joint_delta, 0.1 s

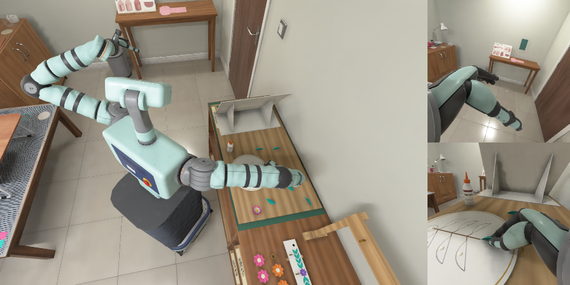R joints 68 69 -124 59 -133 -84 -66, 414 -384 25, -36 59 -72, 76 63 13, 0, tips 13 32 105, 14 43 105, 5 37 57. L joints 76 143 -26 136 -111 86 -73, 329 387 540, 80 -17 -57, -21 -98 0, 81, tips 13 10 103, 18 -89 104, 3 -89 105. Torso joints 267. Base. Camera -171 -441 1065, 45 31 -83, 59 -81 1

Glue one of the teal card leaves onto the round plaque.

R499500500500500501499500t500497500i500504501m500500500 L499500501500500500500500 B500500500
